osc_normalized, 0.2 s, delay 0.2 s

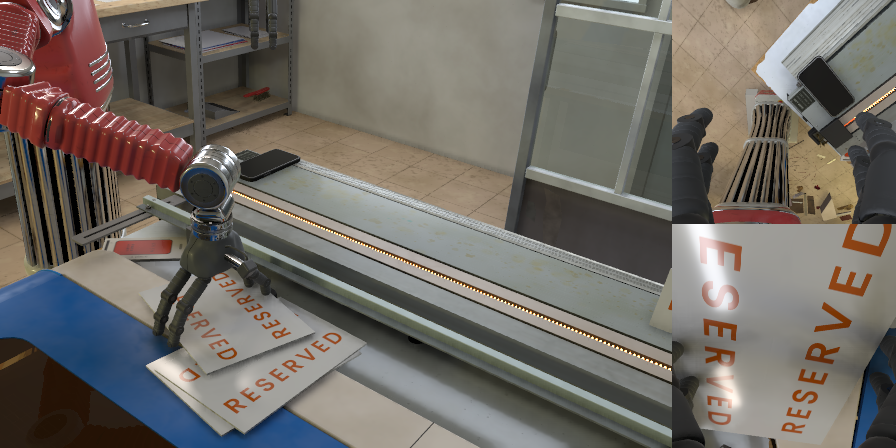R 362 -688 892, -2 4 -100, -76 -65 -1, 126, tips 19 -93 134, 18 90 136, -18 89 136, -18 -90 136. L 462 -92 1185, 0 0 -100, 0 -100 0, 126, tips 18 74 147, 18 -74 147, -18 -74 147, -18 74 147. Camera 405 -1597 1529, 14 87 -47, 99 -13 4

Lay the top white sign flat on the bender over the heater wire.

[-0.032, -0.007, 0.054, 0.000, 0.000, 0.000, -1.00, 0.000, -0.005, -0.007, 0.000, 0.000, 0.000, 0.000, 0.000, 0.000, 0.000, 0.000, 0.000, 0.000, 0.000, 0.000, 0.000, 0.000, 0.000, -1.00, 0.000, 0.000, 0.000, 0.000, 0.000, 0.000, 0.000, 0.000, 0.000, 0.000, 0.000, 0.000]
